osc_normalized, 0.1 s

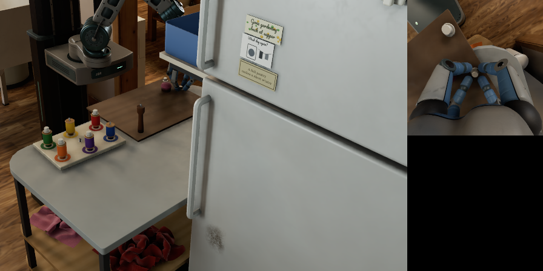R 451 205 28, 0 0 -100, 96 28 0, 26, tips 0 -22 157, 23 0 158, 0 22 158, -22 0 157. Camera 1808 -1103 988, -57 62 -54, 70 71 7

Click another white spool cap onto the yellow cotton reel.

[0.000, 0.000, 0.000, 0.000, 0.000, 0.000, 0.76, 0.000, 0.032, -0.001, -0.029, 0.000, 0.003, 0.000, -0.036, 0.001, 0.033, 0.000, 0.001]
